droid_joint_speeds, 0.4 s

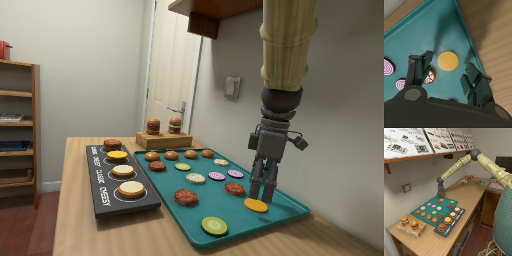R joints 125 23 25 88 -44 -51 78, 838 -245 59, 0 0 -100, -76 -65 0, 73. Torso joints 672. Base. Camera 415 -539 285, 54 81 -21, 84 -53 14

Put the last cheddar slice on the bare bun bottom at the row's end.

[-0.05, 0.01, 0.02, -0.01, -0.05, 0.03, 0.03, 0.35, -0.001, 0.000, 0.000, 0.000]
